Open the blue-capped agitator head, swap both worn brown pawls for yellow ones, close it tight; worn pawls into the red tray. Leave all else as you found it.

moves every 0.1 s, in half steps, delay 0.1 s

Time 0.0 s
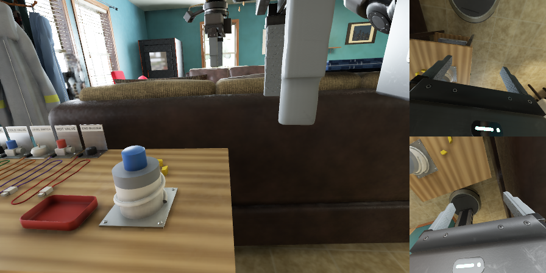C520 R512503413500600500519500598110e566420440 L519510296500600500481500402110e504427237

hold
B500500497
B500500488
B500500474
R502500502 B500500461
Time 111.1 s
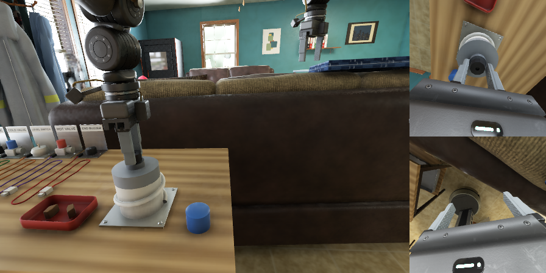C520 R602503455500600500577500564110e661420440 L462548350500600500476500597038e462458292

L500498500500370500500
L502498500500368500500e500502500
L500500500500368500500e500500500
L500500500500370500500e502492502
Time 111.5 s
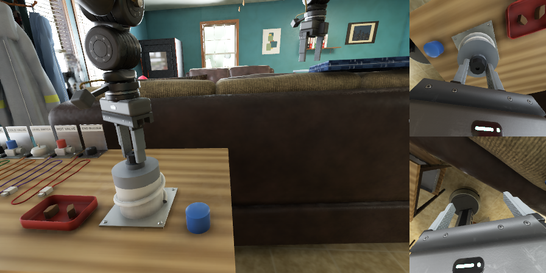C520 R602503456500600500577500564110e661420440 L462548350500600500409500542038e462457293

L500500500500372500500
L502500500500372500500
L500500500500386500500e498508498
L500500500500410500461e502488500
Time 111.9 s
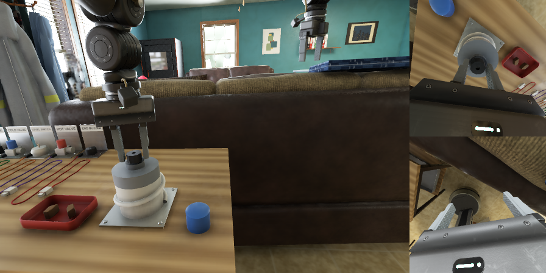C520 R602503455500600500577500564110e661420440 L462547350500600500410500457038e461458292

L500500500500448500500
L500498500500478500500
hold
hold
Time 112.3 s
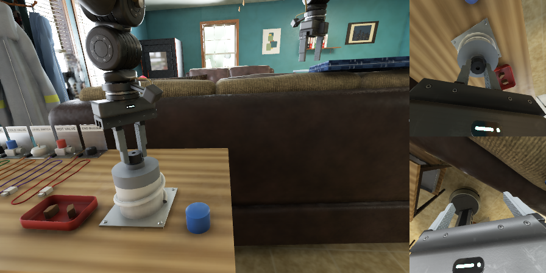C520 R602503455500600500577500564110e661420440 L462548350500600500428500430029e462457293

hold
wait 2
L500500500500538500500
L500500500500578500500e504486503
L500500500500610500500
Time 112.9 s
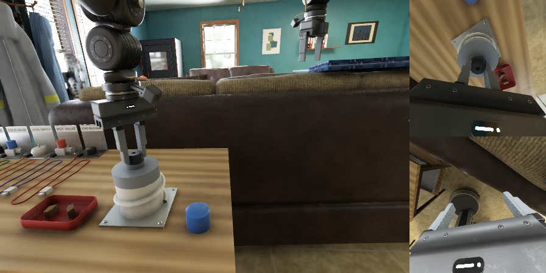C520 R602503455500600500577500564110e661420440 L462548350500600500418500442028e462456293

L500500498500622500500
L500500498500628500500e505484507
L500500498500632500500
L500500500500632500500
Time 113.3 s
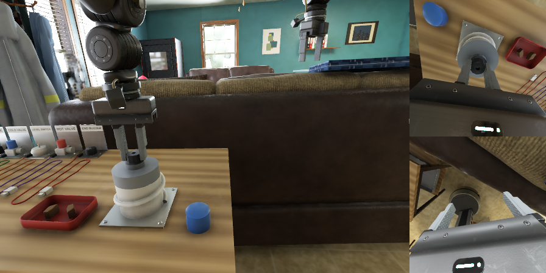C520 R602502456500600500577500564110e661420440 L462548350500600500402500522028e463453294

L500500500500630500500e500502500
L498500500500632500500
L498500500500630500500
L498500500500630502500e500502502
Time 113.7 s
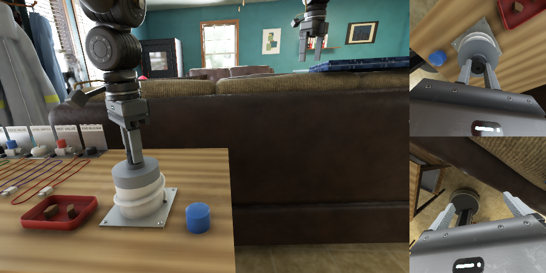C520 R602503455500600500577500564110e661420440 L462548350500600500456500590028e463452294

L498500500500630502500
L498500500500630502500
L498500500500630502500e500502502
L498500500500632502500
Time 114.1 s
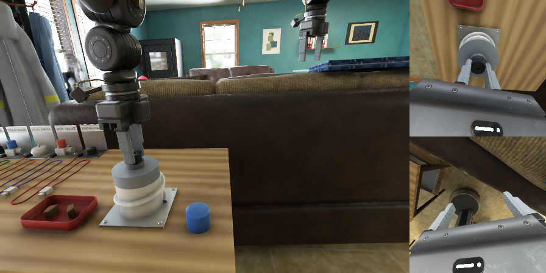C520 R602502455500600500577500564110e661420440 L462548350500600500543500591028e463452294

L498500500500632502500
L498500500500632502500e500502500
L500500500500630502500
L500500500500630502500
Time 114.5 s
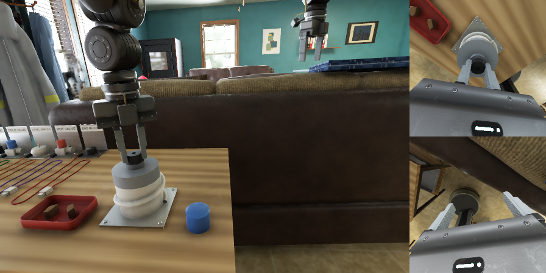C520 R602503455500600500577500564110e661420440 L462548350501600500597500523028e463453294

L500500500500630502500e500500500
L500500500502630502500
L500500500502630500500
L500500500502632500500e500500500
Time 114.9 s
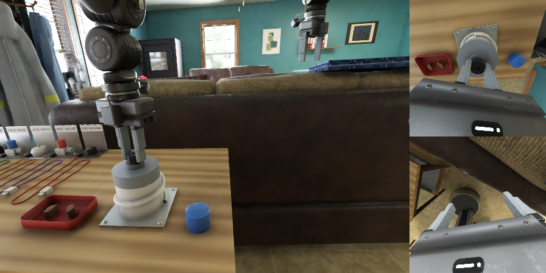C520 R602503456500600500577500564110e661420440 L462548350500600500579500439028e463452294

L500500500502628500500
L500500500502612500500
L500500500502590500510
L500500500502554500500
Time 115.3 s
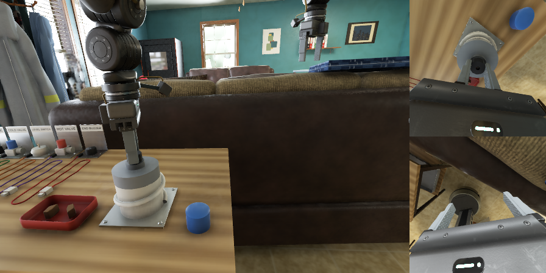C520 R602503456500600500577500564110e661420440 L462548350500600499509499400028e463451295

L500500500502522500500
hold
hold
L500498500500500500500
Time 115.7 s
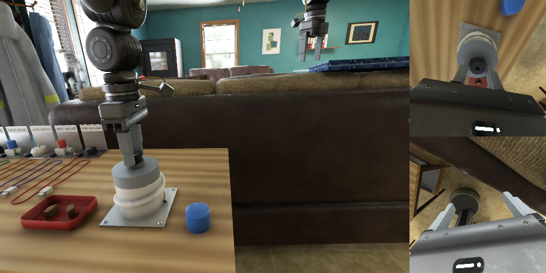C520 R602503455500600500577500564110e661420440 L462548349500600500492500400038e463451294

hold
hold
hold
L500500500500470500500
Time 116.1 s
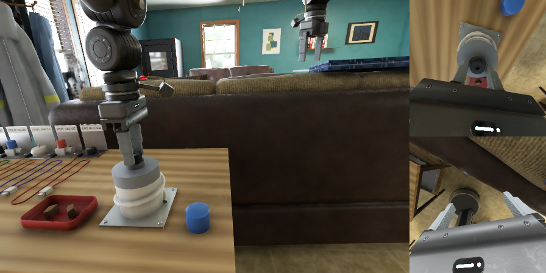C520 R602503455500600500577500564110e661420440 L462548350500600500492500400038e463451295

L500500500500438500500
L500500500500406500500
L500500500500384500500
L500502500500374500500
